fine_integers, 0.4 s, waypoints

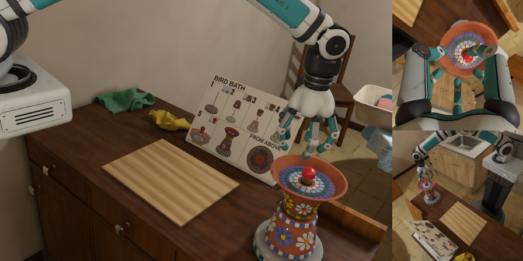R 597 -409 1152, 0 0 -100, -11 -99 0, 72, tips 0 -45 147, 41 -14 147, 26 35 147, -26 35 147, -41 -13 147. Base. Camera -113 -769 1591, 61 62 -50, 74 -66 8
59723,-40874,115169,31341,-1737,24,7215,0,-4466,14709,4143,-1359,14686,2606,3531,14658,-2557,3541,14671,-4128,-1318,14695,0,0,0

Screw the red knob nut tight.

56412,-32205,117130,31377,-1716,-48,7507,0,-4550,14712,4275,-1390,14696,2683,3634,14664,-2642,3654,14678,-4256,-1373,14705,-6,20,6
